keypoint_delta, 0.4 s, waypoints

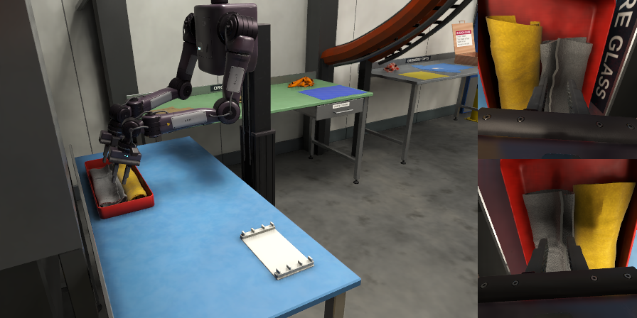R -572 597 1455, -31 94 -16, 84 35 42, 28. L -470 598 1255, -31 94 -16, -84 -35 -42, 28. Base. Camera 677, -1 39 92, 100 3 0

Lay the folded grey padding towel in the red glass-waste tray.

R525421512525515513528503515 L525421513526514512529503513 B500500500
